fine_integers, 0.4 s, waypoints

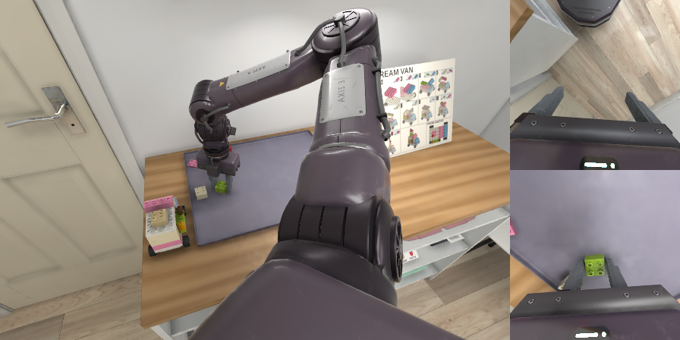R 405 -466 23, 0 0 -100, -98 -18 0, 39. L 504 90 140, 0 0 -100, 0 100 0, 110. Base. Head -63 43. Camera 93 -76 546, 33 -65 -69, -89 -45 0
40481,-46645,2273,-24174,20060,9,3873,50379,8959,13994,3,-31397,-28,11000,0,0,0,-10985,7521

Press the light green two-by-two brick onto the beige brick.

40552,-46667,2582,-24254,19913,2,0,50357,8961,13998,1,-31407,-14,11000,36,9,4,-10979,7521
